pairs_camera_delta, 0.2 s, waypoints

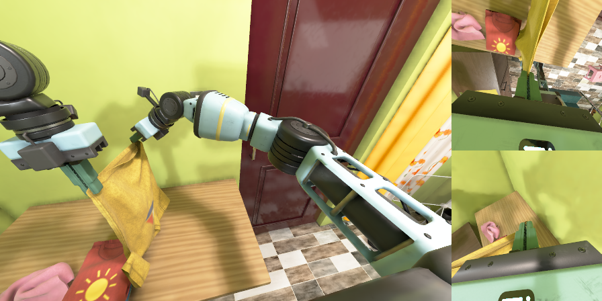R -295 -42 494, -81 38 45, 20 -55 82, 3. L -267 73 301, 10 85 51, 98 -19 12, 3. Base. Head -12 33. Camera 635, 0 -84 -55

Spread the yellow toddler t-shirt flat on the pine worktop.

R: position x=+6 y=+13 z=+10 rotation rx=-0.3 ry=-0.3 rz=-1.3 grip=-3 | L: position x=+5 y=+13 z=+10 rotation rx=+0.0 ry=-0.2 rz=+0.4 grip=-3 | base forward=+0 left=+0 turn_left=+0.0
